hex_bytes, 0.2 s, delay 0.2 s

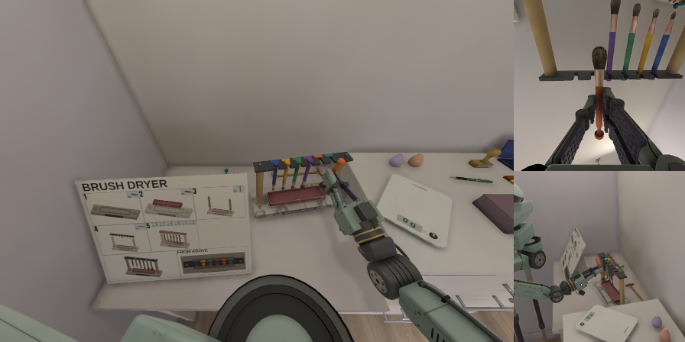R 209 346 326, -29 -22 93, -96 3 -29, 10. Base. Camera 564, 0 71 71, 100 0 0

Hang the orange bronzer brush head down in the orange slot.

8FF7FE8668048C17F1F26800800800
